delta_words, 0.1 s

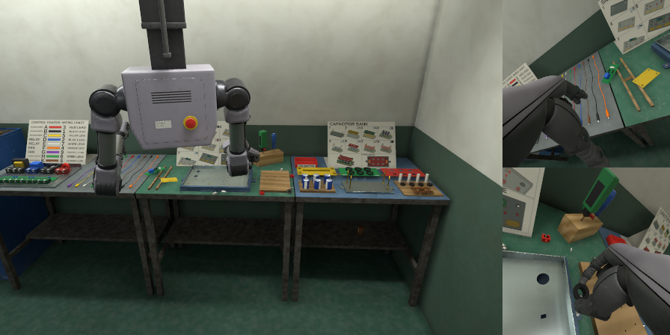R -13 734 1697, 0 100 2, 65 -2 76, 13, tips 13 23 124, 22 60 125, 5 44 63, -12 42 56, -28 39 51. L -667 591 1494, 0 100 0, 20 0 -98, 96, tips 15 12 123, 26 -105 124, 5 -106 125, -16 -106 122, -40 -102 103. Base. Camera 1599, 0 40 92, 100 1 0

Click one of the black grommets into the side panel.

R left 33 down 5 away 36 cw 6 tipright 1 close 13t504519495i499485494m500500500r500500500l500499501 L tipaway 0
